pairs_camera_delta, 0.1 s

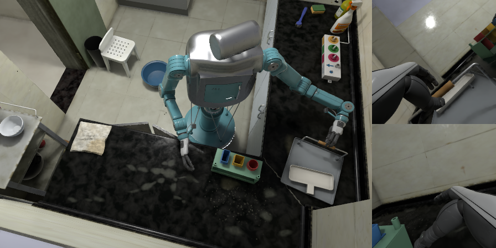R 61 200 1351, 71 67 20, -48 68 -55, 96, tips 15 -12 123, 21 106 124, 4 106 125. L 806 106 1394, -29 85 44, 33 -34 88, 32, tips 15 -23 125, 21 -70 126, 4 -71 125. Base. Camera 1449, -1 -41 -91

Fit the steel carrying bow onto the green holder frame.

L: position x=-2 y=+6 z=+4 rotation rx=+0.1 ry=+0.0 rz=-0.1 grip=-1 thumb thumb_x=+0 thumb_y=+0 thumb_z=+0 index index_x=+0 index_y=+0 index_z=+0 middle middle_x=+0 middle_y=+0 middle_z=+0
